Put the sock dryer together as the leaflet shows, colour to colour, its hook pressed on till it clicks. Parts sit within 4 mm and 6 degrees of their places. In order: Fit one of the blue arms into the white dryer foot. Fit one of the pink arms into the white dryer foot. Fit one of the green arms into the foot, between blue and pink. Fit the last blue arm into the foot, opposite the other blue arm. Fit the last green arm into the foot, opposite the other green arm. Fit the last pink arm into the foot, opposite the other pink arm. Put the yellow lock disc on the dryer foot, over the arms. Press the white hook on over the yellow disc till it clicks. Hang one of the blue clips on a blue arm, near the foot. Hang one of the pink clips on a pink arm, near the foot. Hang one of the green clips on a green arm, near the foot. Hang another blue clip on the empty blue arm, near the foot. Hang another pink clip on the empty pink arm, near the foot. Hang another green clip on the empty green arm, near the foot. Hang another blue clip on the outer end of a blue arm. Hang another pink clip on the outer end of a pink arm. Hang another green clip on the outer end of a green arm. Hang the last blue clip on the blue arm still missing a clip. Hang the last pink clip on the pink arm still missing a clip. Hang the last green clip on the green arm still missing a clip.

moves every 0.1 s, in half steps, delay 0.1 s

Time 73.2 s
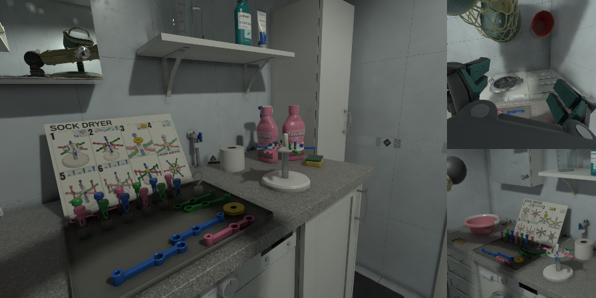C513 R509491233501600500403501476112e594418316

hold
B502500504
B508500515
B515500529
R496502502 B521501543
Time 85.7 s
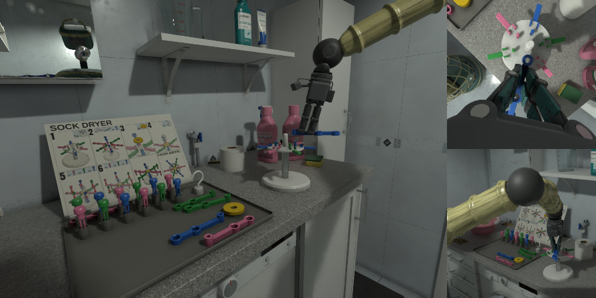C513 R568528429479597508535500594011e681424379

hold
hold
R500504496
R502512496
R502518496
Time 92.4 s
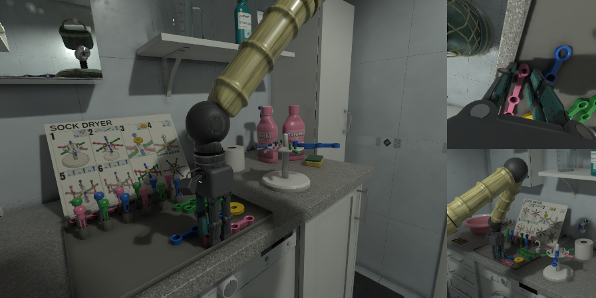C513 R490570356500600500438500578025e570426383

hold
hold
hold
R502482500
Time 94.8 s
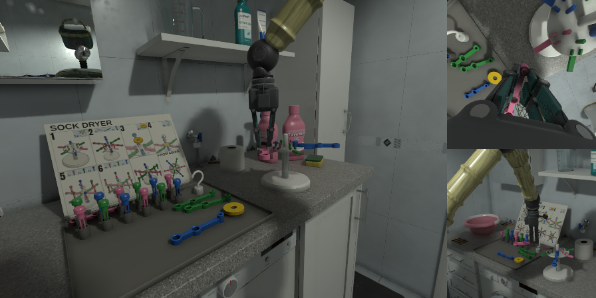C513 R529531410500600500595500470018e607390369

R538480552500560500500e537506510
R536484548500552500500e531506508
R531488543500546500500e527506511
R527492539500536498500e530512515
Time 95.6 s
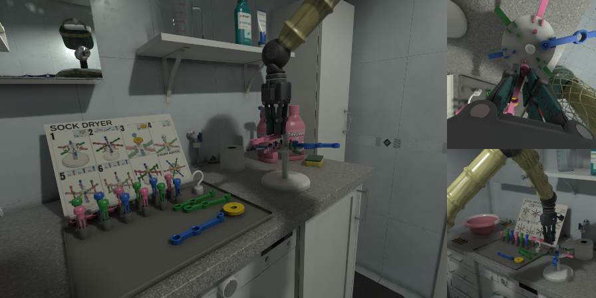C513 R542528427500600499564500423018e617393374

R498506498
R500502498500500500500
hold
hold
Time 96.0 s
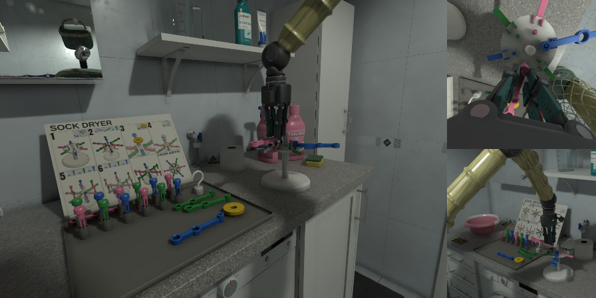C513 R542529427500600500564500423018e616394374

hold
hold
hold
R500500498
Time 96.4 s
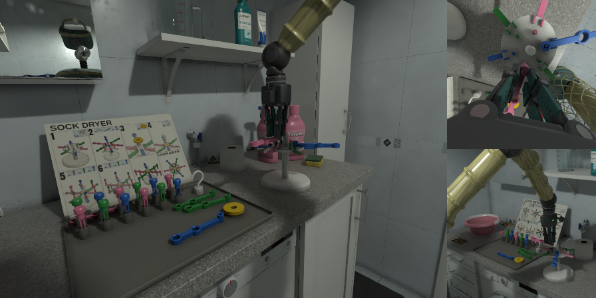C513 R542529427500600500564500423018e616394374

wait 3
R502504498
R504512500
R502520500
R500522500
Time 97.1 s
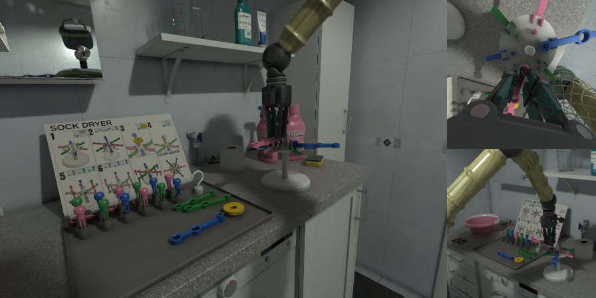C513 R542531427500600500564499423018e616395375

R498522500
R500520498
R500516498
R500510498
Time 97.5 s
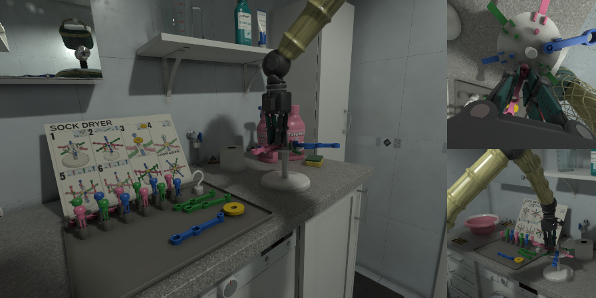C513 R542536427501600500564500423018e614397376

hold
hold
R498502498500500500510
R498502498500500500508
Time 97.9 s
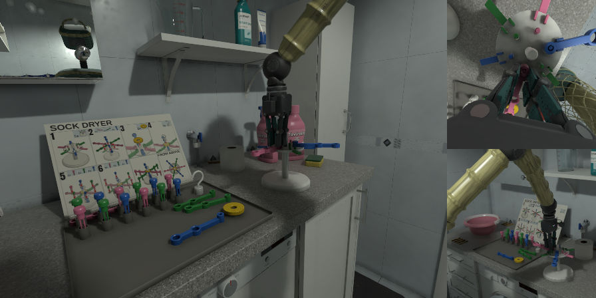C513 R542536427501600500564500423018e614397376

hold
hold
R500488498
R500472498
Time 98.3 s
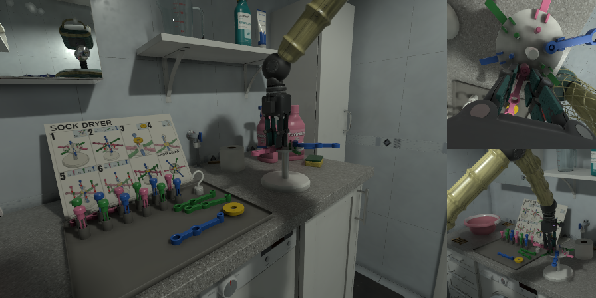C513 R542536427501600500564500423026e614397376

R488464501500502500500
R470464506502504498500
R444478507503506496500
R413500500505508493500e423514499
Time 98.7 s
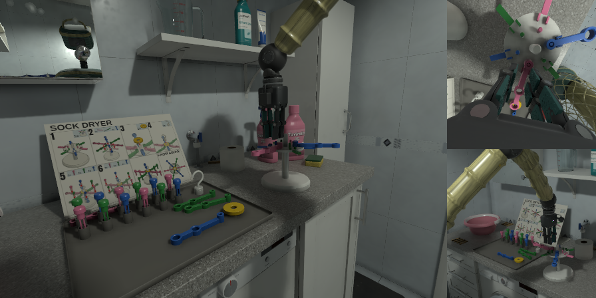C513 R536529428502600501562500422026e610394374

R397520484505510491500e405524501
R395530466507514491500e385518486
R403536449509516491500
R406542437509516489500
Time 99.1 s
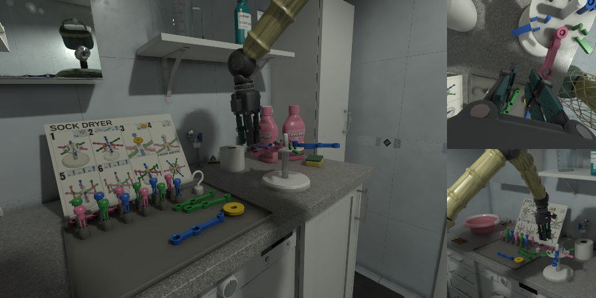C513 R514536422510599505554499416026e585399371

R413548432509514489500e396528476
R421554431507512491500
R434560437505512493500
R442566440503508496500
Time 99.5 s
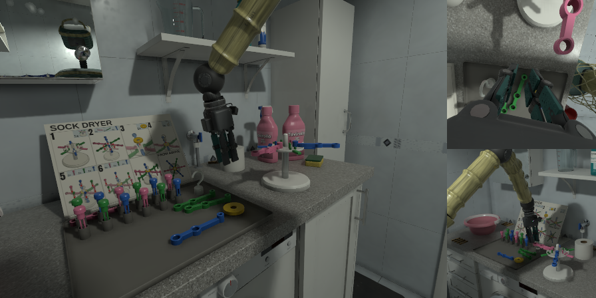C513 R496547408518598509545500411026e562406365

R454564453502506498500
R472558469
R490546487
R500530496500500500500
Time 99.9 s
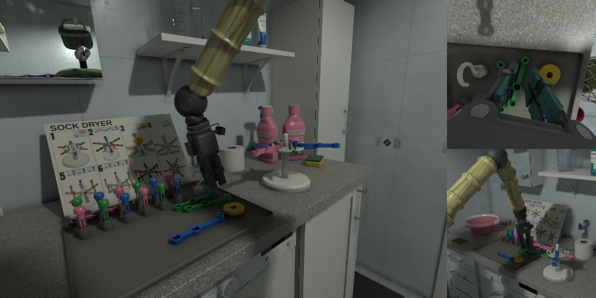C513 R489560400520597509542500409026e551414363

R500516498
R498508496
R500504498
hold
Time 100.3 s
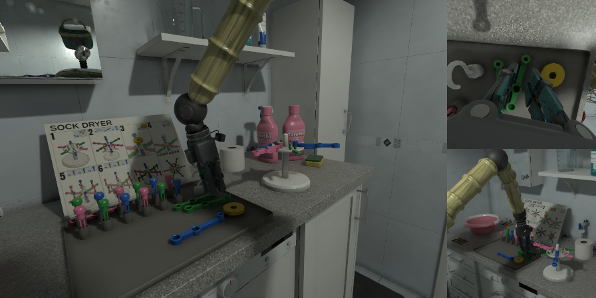C513 R489563400521597509542500409026e549415363

hold
hold
hold
R502512502
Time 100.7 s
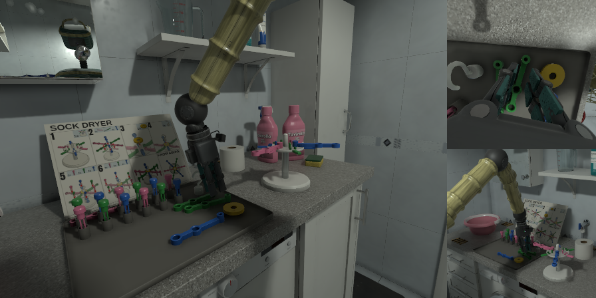C513 R489563400520597509542500409026e550415363

R504524502
R504530502
R500526500
R500522498
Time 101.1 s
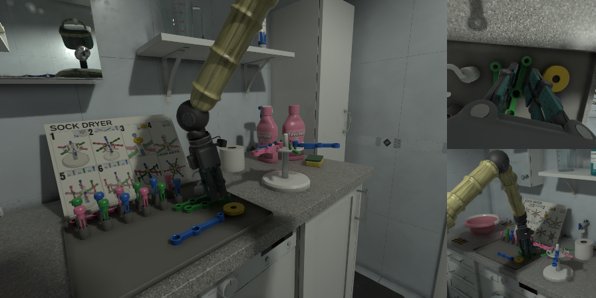C513 R490569400520597509542500409026e548419365

R500516498
R500510500
R500506500
hold
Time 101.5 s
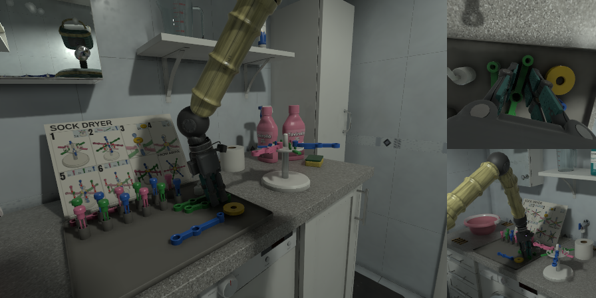C513 R490571400520597509542500409026e547421365

hold
R500500500500500500475
hold
hold
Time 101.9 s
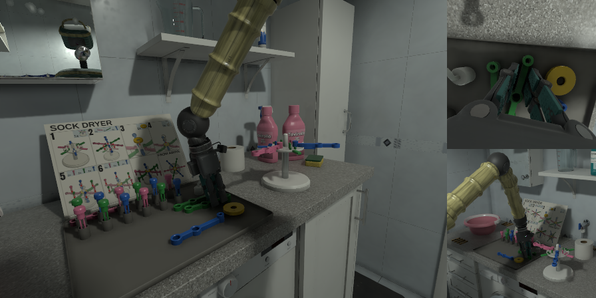C513 R490572400520597509542500409012e547421365

hold
hold
hold
R502482498
R502462498
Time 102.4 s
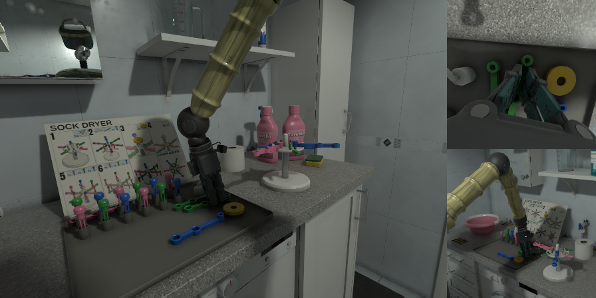C513 R490570400520597509542500409011e547420365

R504434500
R508414501500498500500
R517396506500492500500
R531390508500488500500e562426482
